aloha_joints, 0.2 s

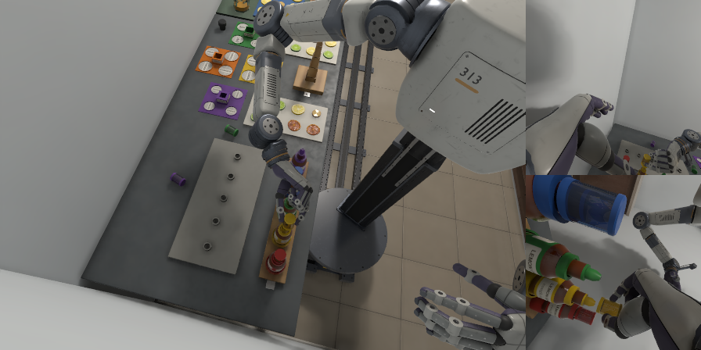R joints -4 61 -27 121 120 -29 -152, 426 -151 179, 80 45 -38, -48 88 2, 11, tips 16 30 124, 15 66 125, 6 45 62, -10 42 56, -22 41 51. L joints 15 24 8 131 85 -75 24, 425 113 414, -9 -85 -52, -85 34 -41, 96, tips 15 11 123, 21 -104 125, 4 -104 125, -13 -105 122, -28 -103 103. Torso joints 851. Base. Camera 662 -72 860, -37 -27 -89, -67 74 5
[0.261, 0.426, 0.143, 2.293, 1.490, -1.305, 0.419, 1.00, 0.015, 0.011, 0.123, 0.021, -0.104, 0.125, 0.004, -0.104, 0.125, -0.013, -0.105, 0.122, -0.028, -0.103, 0.103, -0.076, 1.068, -0.474, 2.106, 2.087, -0.500, -2.655, 0.12, 0.016, 0.030, 0.124, 0.015, 0.066, 0.125, 0.006, 0.045, 0.062, -0.010, 0.042, 0.056, -0.022, 0.041, 0.051, 0.851, 0.000, 0.000, 0.000]

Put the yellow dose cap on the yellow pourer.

[0.261, 0.426, 0.143, 2.293, 1.490, -1.305, 0.419, 1.00, 0.015, 0.011, 0.123, 0.021, -0.103, 0.125, 0.004, -0.105, 0.125, -0.013, -0.105, 0.122, -0.028, -0.103, 0.103, -0.050, 1.092, -0.497, 2.108, 2.068, -0.498, -2.604, 0.00, 0.016, 0.044, 0.120, 0.017, 0.052, 0.121, 0.006, 0.044, 0.063, -0.010, 0.042, 0.056, -0.022, 0.041, 0.051, 0.851, 0.000, 0.000, 0.000]
